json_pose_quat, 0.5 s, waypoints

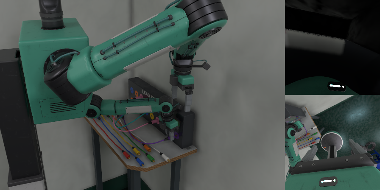R 486 -110 1221, 0 0 -100, 0 -100 0, 110. L 579 179 862, 17 4 -98, 22 -98 0, 18. Base. Camera 21 -1059 1738, 28 86 -42, 95 -31 0
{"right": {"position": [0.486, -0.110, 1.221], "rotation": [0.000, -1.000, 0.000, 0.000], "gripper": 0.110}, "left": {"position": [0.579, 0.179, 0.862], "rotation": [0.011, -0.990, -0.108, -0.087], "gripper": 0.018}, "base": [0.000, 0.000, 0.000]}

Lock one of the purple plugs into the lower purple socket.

{"right": {"position": [0.490, -0.109, 1.220], "rotation": [0.000, -1.000, 0.000, 0.001]}, "left": {"position": [0.571, 0.177, 0.864], "rotation": [0.012, -0.988, -0.108, -0.108], "gripper": 0.000}, "base": [0.001, 0.000, 0.000]}
